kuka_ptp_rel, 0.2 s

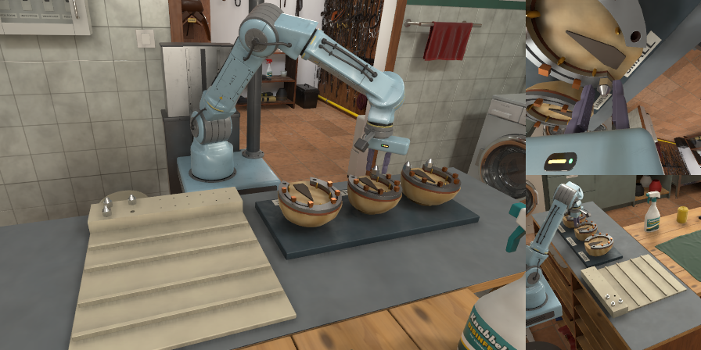R joints -14 37 42 92 -47 73 -92, 465 349 119, -1 0 -100, -71 -70 1, 28. Torso joints 437. Base. Camera 1159 -196 486, -85 30 -44, 31 95 3

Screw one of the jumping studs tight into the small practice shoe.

PTP_REL {A1 2.99, A2 2.09, A3 4.82, A4 -0.82, A5 -4.33, A6 2.76, A7 -21.32}
